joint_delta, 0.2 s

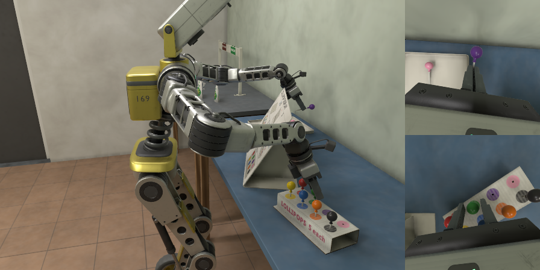R joints 71 76 -87 114 -119 59 -134, 456 -351 87, 43 -1 -90, -1 -100 0, 36. L joints 62 48 -56 80 -123 67 26, 625 315 141, 55 -4 -83, -2 -100 4, 2. Torso joints 415. Base. Camera 98 -1196 610, 3 93 -36, 100 -4 -2

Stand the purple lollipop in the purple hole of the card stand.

R500500500500500500500500 L527503530517572476384498 B500500500
